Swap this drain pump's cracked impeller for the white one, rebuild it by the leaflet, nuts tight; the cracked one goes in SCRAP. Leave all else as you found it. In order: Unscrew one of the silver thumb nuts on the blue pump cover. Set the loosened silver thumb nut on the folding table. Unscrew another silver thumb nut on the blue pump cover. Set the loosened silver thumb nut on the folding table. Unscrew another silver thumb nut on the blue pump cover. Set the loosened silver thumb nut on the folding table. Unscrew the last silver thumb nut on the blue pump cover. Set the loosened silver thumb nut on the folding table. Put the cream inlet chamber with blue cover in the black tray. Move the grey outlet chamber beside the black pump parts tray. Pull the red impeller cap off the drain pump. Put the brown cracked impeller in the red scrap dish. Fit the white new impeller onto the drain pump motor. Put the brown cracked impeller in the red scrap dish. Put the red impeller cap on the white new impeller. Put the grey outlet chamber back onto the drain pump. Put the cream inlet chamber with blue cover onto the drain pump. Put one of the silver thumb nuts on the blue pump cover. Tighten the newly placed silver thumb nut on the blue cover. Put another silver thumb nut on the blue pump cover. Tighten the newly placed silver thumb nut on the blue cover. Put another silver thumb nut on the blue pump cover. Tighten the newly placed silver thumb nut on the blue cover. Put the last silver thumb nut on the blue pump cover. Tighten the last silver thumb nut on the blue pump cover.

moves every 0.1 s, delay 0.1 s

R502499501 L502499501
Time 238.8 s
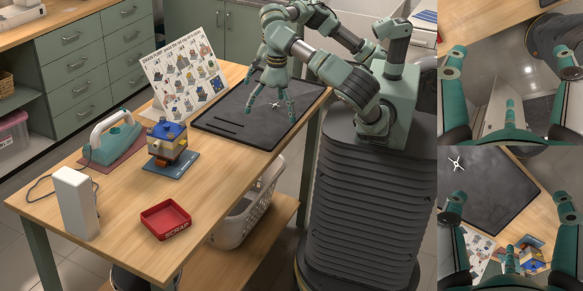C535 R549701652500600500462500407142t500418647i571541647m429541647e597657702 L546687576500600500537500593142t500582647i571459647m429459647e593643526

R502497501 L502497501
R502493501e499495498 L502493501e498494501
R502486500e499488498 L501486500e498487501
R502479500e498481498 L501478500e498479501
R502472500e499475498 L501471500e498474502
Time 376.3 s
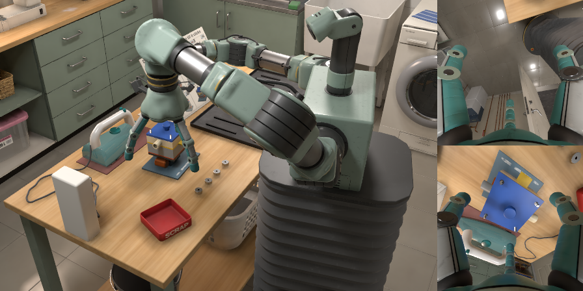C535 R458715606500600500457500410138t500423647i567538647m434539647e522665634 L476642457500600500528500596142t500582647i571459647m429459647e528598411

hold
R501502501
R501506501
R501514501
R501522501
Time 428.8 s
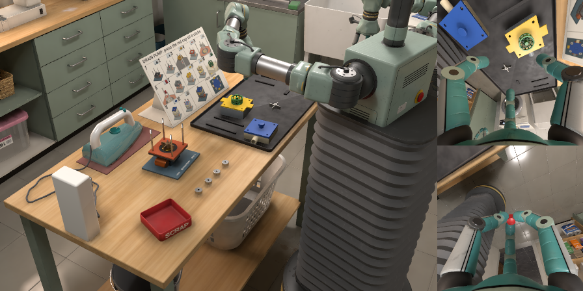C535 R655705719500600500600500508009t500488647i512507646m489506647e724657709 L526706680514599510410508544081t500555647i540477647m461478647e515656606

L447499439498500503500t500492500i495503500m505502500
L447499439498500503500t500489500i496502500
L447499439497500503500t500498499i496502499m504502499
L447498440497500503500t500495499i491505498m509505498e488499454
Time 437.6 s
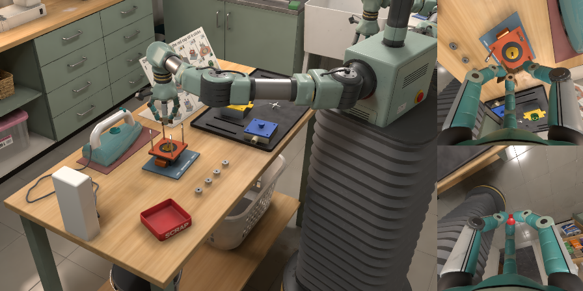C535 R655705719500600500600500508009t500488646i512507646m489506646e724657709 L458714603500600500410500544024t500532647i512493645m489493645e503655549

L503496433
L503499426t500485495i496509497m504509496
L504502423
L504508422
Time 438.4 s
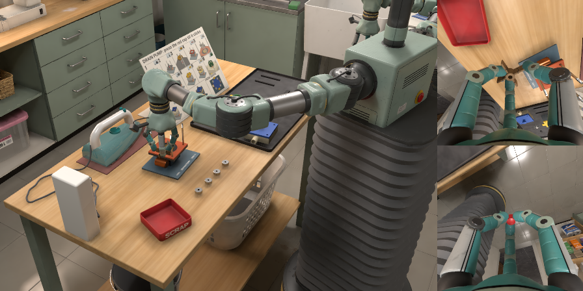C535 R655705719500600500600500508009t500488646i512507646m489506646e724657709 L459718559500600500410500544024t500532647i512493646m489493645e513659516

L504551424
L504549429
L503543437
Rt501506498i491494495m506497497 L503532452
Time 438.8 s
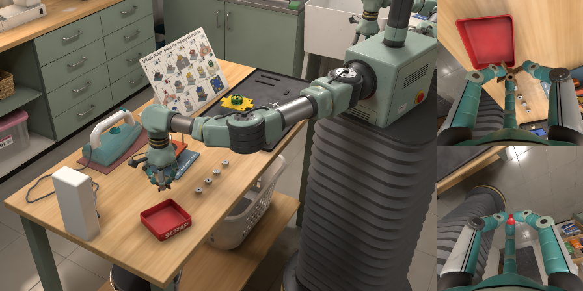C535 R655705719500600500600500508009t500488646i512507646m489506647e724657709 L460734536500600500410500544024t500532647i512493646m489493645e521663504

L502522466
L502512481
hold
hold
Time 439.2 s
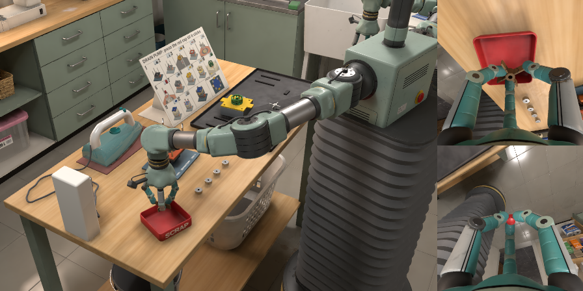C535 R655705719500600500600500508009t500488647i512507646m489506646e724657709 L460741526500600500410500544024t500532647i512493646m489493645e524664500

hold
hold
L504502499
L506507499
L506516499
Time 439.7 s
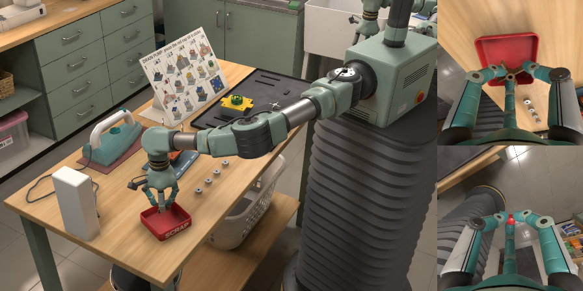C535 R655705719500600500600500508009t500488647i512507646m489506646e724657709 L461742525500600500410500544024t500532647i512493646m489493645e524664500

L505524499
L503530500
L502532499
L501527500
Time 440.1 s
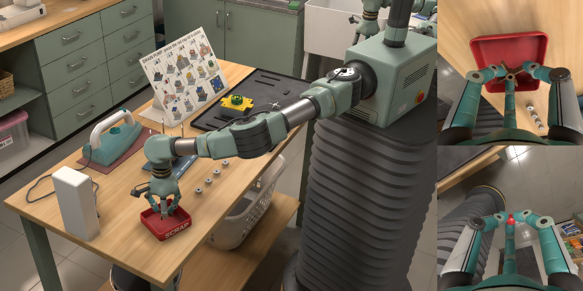C535 R655705719500600500600500508009t500488647i512507646m489506646e724657709 L462750525500600500410500544024t500532647i512493646m489493645e523665501

L501520500500499500500t500489496i497506497m504506497
L501511500t500496499i499502499m501502499
Lt500501500i501500500m499500500
Lt500502500i502499500m498499500
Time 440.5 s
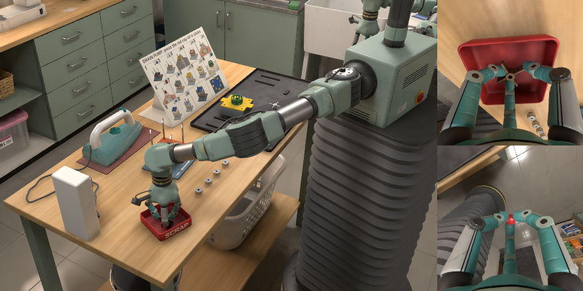C535 R655705719500600500600500508009t500488647i512507646m489506646e724657709 L462756525500600500410500543025t500533647i513492646m489492645e521666503

Lt500503500i503499500m497499500
Lt500504500i504498500m496498500
L501499500500501500500i511494501m488494501
Lt500503500i511494501m489494501
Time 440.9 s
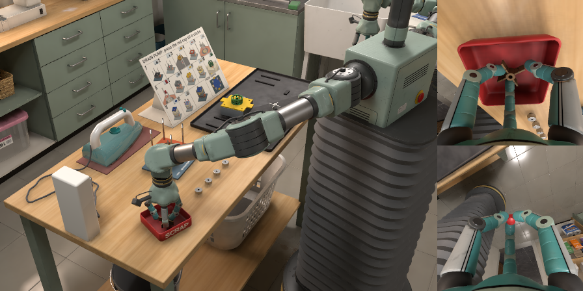C535 R655705719500600500600500508009t500488647i512507646m489506646e724657709 L462757525500600500410500543032t500537647i516491646m485491645e521666504

hold
Lt500502499m496498500
Lt500497499m498499500
Lt500495500
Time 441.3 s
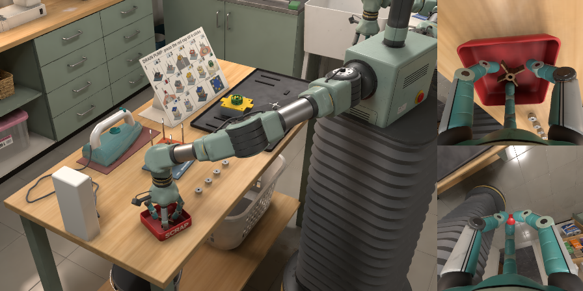C535 R655705719500600500600500508009t500488647i512507646m489506646e724657709 L462757525500600500410500544048t500539646i525485647m475485646e521666504

Lt500496500
Lt500496500
Lt500499500i499500500m500501500
Lt500495499i494503498m506504498
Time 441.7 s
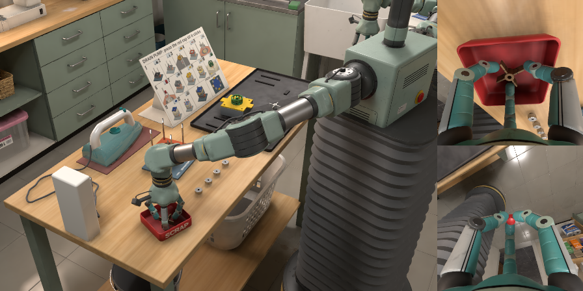C535 R655705719500600500600500508009t500488647i512507646m489506646e724657709 L462757525500600500410500544045t500533646i525485646m475485646e521666504

Lt500492498i489506496m511507496
L501496500t500489497i487508495m513508495
L501491500t500494498i493505497m507504497
Rt501506497m506499498 L501482500t500499500i503501502m497500502
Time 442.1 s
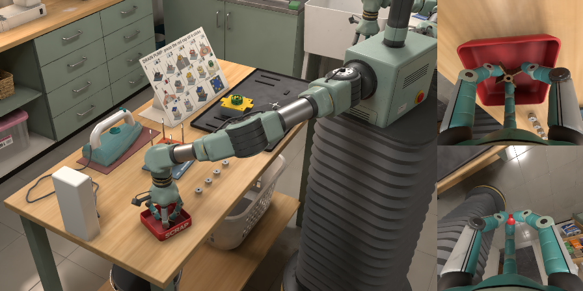C535 R655705719500600500600500508009t500488647i512507646m489506646e724657709 L462757525500600500410500544029t500529646i516489643m484489643e521666504

L502471500i507500503m493500503
L503461501t500499500
L505455505t500499500i504500501
Rt501506497i491495495m507497497 L510457515t500496499i498503499m502503499
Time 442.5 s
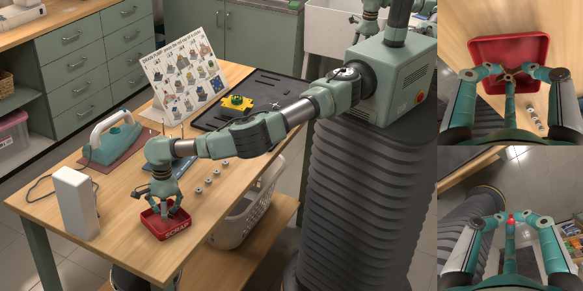C535 R655705719500600500600500508009t500489647i512507646m489507647e724657709 L462748525500600500410500544036t500531646i521488646m479488646e523665501

L517465527500499500500t500492497i492506496m508506496
L526476542t500489496i488508494m511507494
L533486554500498500500i491507496m509506496
L539493564t500488496m505507497
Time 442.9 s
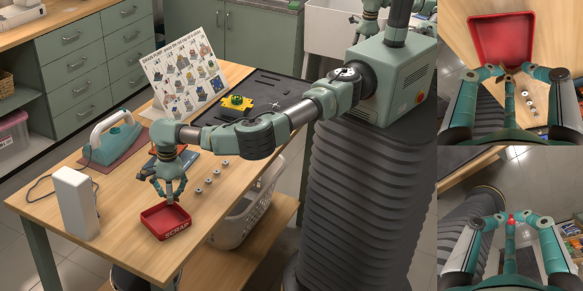C535 R655705719500600500600500508009t500489647i512507646m489506647e724657709 L467738534500600500410500543027t500530646i514490643m485490643e526663498

L542497568500498500500t500489497i495505498m505505498
L543498570500498500500i495505497
L544499570
Re499500500 L544499570501498499500e477499530
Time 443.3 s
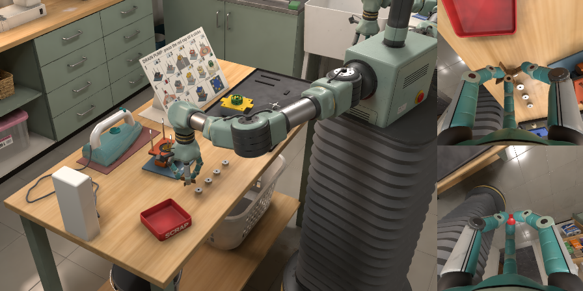C535 R655705719500600500600500508009t500489647i512507646m489506647e724657709 L479737555499600499409500541025t500529646i512489643m488490643e524663500

L544499570501498499500e474499535
L544498570501498500500i496507497e472497541
L544498570500498500500e471498548
L543499570500498500500e471499554
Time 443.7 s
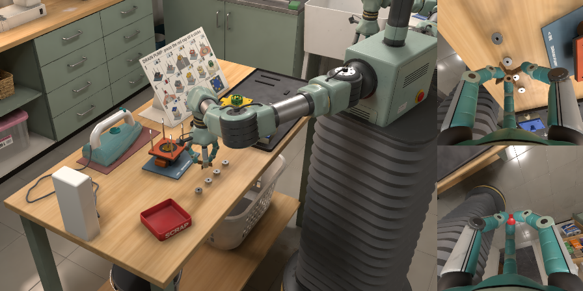C535 R655705719500600500600500508009t500489647i512507646m489506647e724657709 L492738576500600500408500540025t500529646i512489643m488490643e517663510

L543498570e472500560
L543499570500498500500e474502564
L544499570e476501570
L544499570501498500500
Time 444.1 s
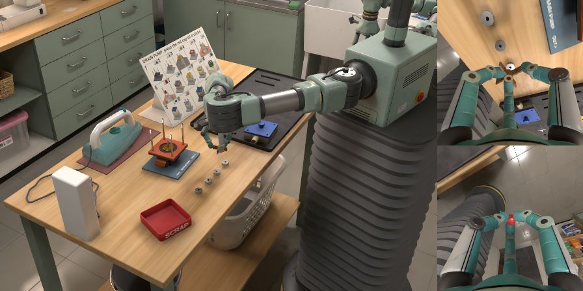C535 R655705719500600500600500508009t500489647i512507646m489506647e724658709 L505738598500600499407500538025t500529646i512489643m488490643e508663527

L543499570501498500500i497508497m503506497
L543498570501498499500
L543498570500498499500
L544499570500498499500
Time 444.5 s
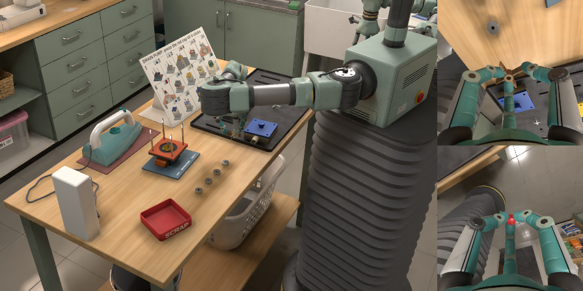C535 R655705719500600500600500508009t500489647i512507646m489506647e724658709 L518738620500600500407500536025t500529646i513490643m488490643e503664550

L544499570500498500500
L544499569501498500500
L543499569501498500500
L543499569501498500500
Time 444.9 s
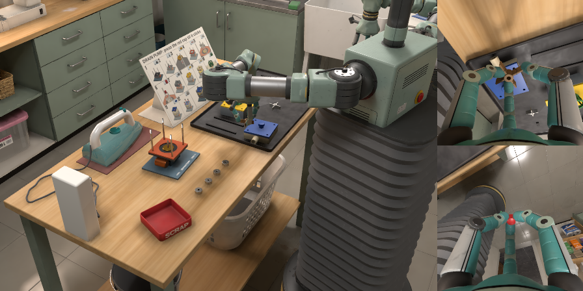C535 R655705719500600500600500508009t500489647i512507646m489506647e724658709 L531738642500600499406500534025t500529646i513490643m488490643e503666575

L543499570501498500500
L543499570501498500500m502506498
L543499569
L543499569501498500500
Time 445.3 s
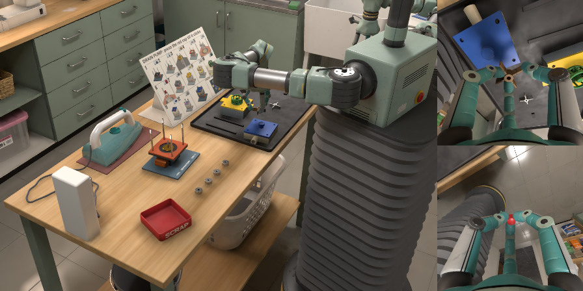C535 R655705719500600500600500508009t500489647i512507646m489506647e724658709 L544738664500600499405500532025t500529646i513490643m488490643e511668599

L543500569501498500500
L541506566501498500500
L538514561
L531519550501499500500
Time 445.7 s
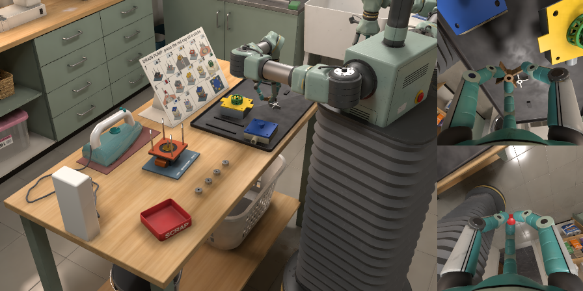C535 R655705719500600500600500508009t500489647i512507646m489506647e724658709 L557739685500600499405500530025t500530646i513490643m488490643e525670620

Rt501505497i490495495m508498496 L523520536
L514515522
L507508511i497508497m501507499
hold
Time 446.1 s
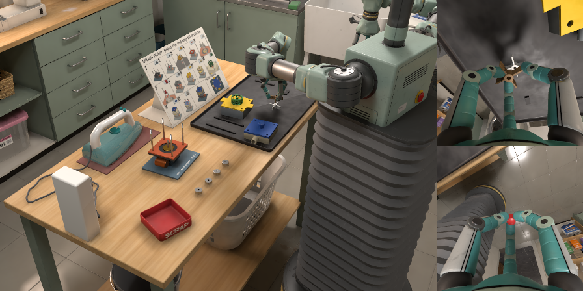C535 R655705719500600500600500508009t500489646i512507646m490507647e724658709 L564745697500600499404500529025t500530646i513490643m488490643e538674632

hold
hold
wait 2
L500499498
L499499497
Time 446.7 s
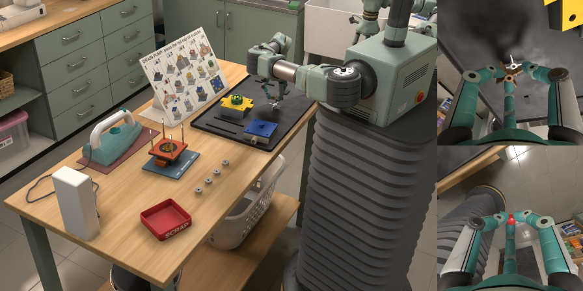C535 R655705719500600500600500508009t500489646i512507646m490507647e724658709 L565745698500600500404500529025t500530646i512490643m487490643e540675633

hold
Lt500488496i498508498m502506498
hold
hold
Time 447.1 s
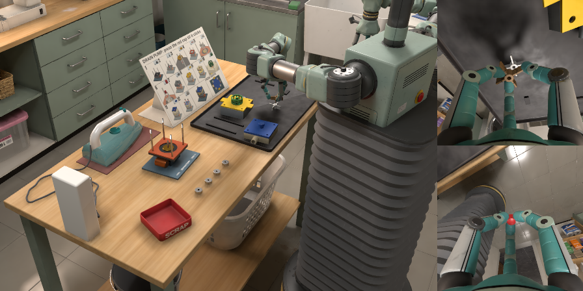C535 R655705719500600500600500508009t500489646i512507646m490507647e724658709 L564746698500600500404500529025t500530646i513490643m487490643e539675632

L502503500500499500500
L502509501
L503519501
L501527500
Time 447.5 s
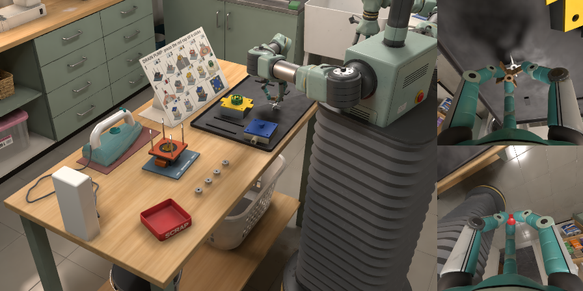C535 R655705719500600500600500508009t500489646i512507646m490507647e724658709 L565747698500600500404500528025t500530646i513490644m487490643e540675633

L501527499
L500523498
L500514498
hold
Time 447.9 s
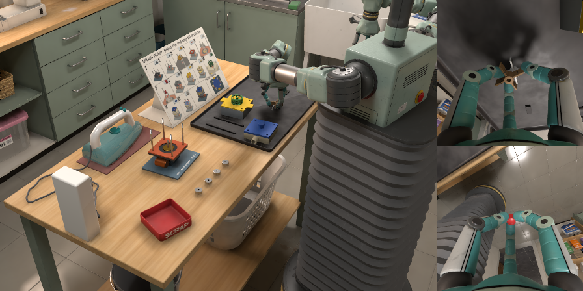C535 R655705719500600500600500508009t500489646i512507646m490507647e724658709 L565755699500600500404500528024t500530646i512490643m488490643e542680633

Lt500490497i495503498m505504498
Lt500507503i503495505m492495505
Li503495505
Li502498504
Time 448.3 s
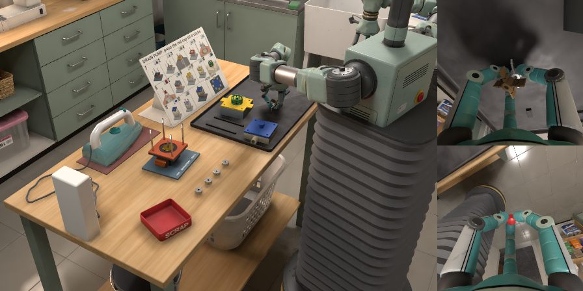C535 R655705719500600500600500508009t500489646i512507646m490507647e724658710 L565757699500600500404500528018t500523645i511494644m486492644e542682633

Li498501501m497498501
Li496502500
Li496502500
Li496502500
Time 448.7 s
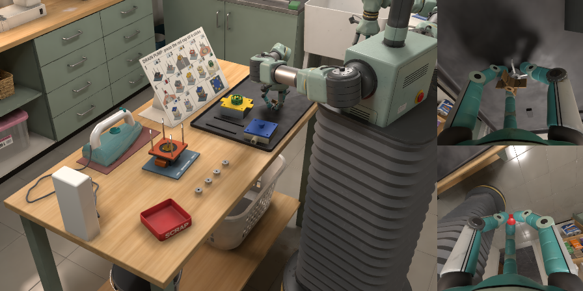C535 R655705719500600500600500508009t500489646i512507646m490507647e724658709 L565757699500600500404500528025t500528647i510494646m481489647e542682633

Li496502500
Li496503500
Li496503500
Lt500496499i496503497m505503498
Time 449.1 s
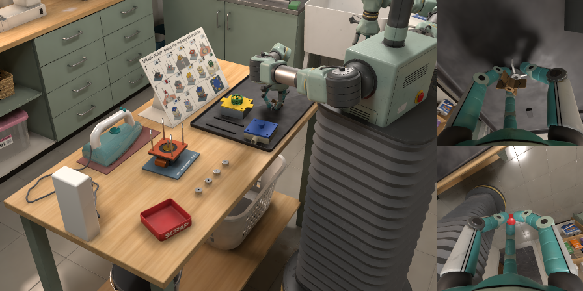C535 R655705719500600500600500508009t500489646i512507646m490507647e724658709 L565757699500600500404500528022t500528647i506496647m481489647e542682633

Lt500497500i498501500m503502500
Lt500495500m504502500
Lt500496501m503502501
Lt500495500m504502500
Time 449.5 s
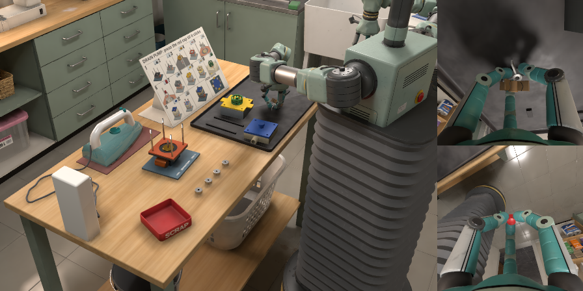C535 R655705719500600500600500508009t500489646i512507646m490507647e724658709 L565757699500600500404500528015t500523646i504498647m484491647e542682633

Lt500495500m504503500
Lt500499500m505503500
Rt501504498m508497496 Lt500498499i497502498m502501499
Lt500494498i491505495m507504496
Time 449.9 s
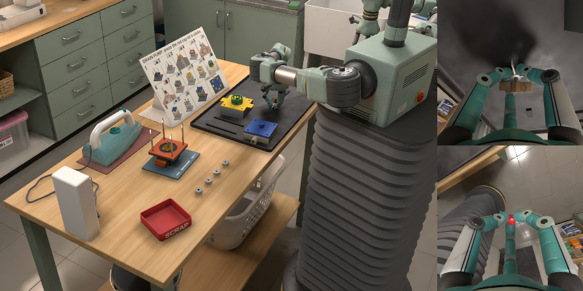C535 R655705719500600500600500508009t500489646i512507646m490507647e724658709 L565756699500600500404500528010t500520647i504498647m488493647e542682633

Lt500489495i487507491m511506492
Lt500489495i486507491m513507492
Lt500492496i489506493m511506494
Lt500494498i492504495m508505496
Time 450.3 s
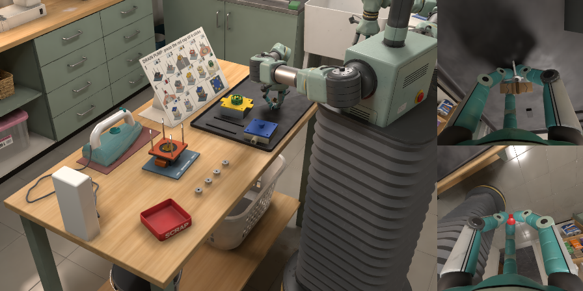C535 R655705719500600500600500508009t500488646i512507646m490506646e724658709 L565757699500600500404500528006t500518646i502499646m489493646e542682633

hold
hold
L500494498t500494497
L500489498
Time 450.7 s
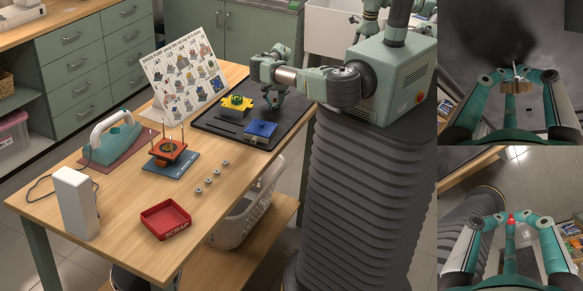C535 R655705719500600500600500508009t500488646i512507646m490506646e724658709 L565757699500600500404500528007t500518646i502499646m488493646e542682633

L497478495500501500500
L492467491
L481455483500503500500
L471448473500505500500
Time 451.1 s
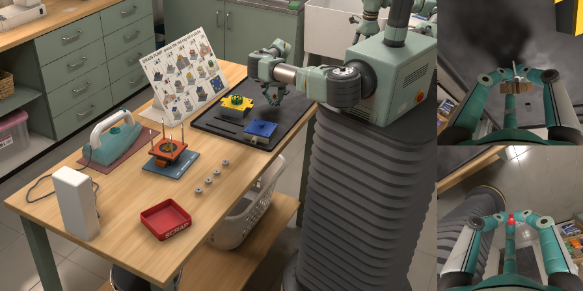C535 R655705719500600500600500508009t500488646i512507646m490506646e724658709 L564750698500600500404500529007t500518646i502499646m488493646e540679632

L459443463500508500500
L450441454500510500500t500493497i491504495m510505495
L444440449500510500500t500492497i490505494m511506494
L442440446499511500500t500491496i488506492m513506493
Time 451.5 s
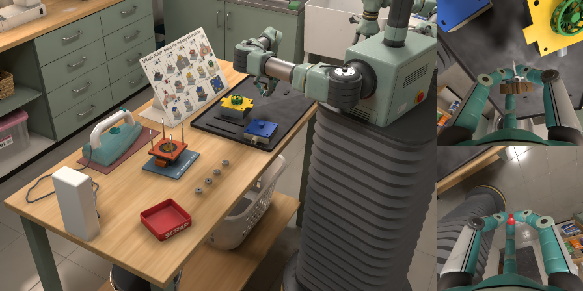C535 R655705719500600500600500508009t500488646i512507646m490506646e724658709 L551734687500600500407500537007t500518646i502499646m488493646e528667623

L442444446499511500500
L442450446499511500500t500491496m513507493
L442461446500511500500
L442472446500511500500t500493497i490505494m511506494
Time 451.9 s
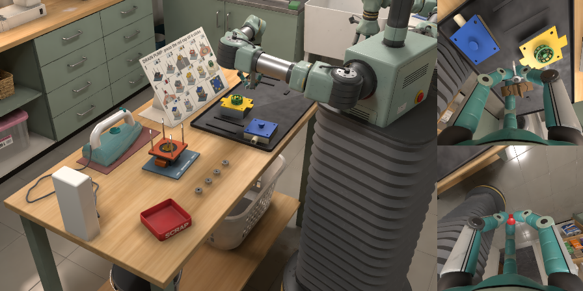C535 R655705719500600500600500508009t500488646i512507646m490506646e724658709 L533717671500600500412500547006t500518646i502499646m489493646e515654605

L441483446500511500500t500494497i492504495m509505495
L441491446499511500500
L441496446499511500500
L441498446499511500500
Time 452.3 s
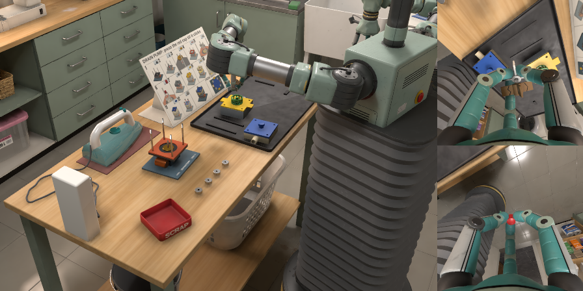C535 R655705719500600500600500508009t500488646i512507646m490506646e724658709 L515712655500600500418500557006t500518646i502499646m489493646e507648587

L441499446500511500500
L441499446500511500500
L441499446500511500500
L441499446500510500500
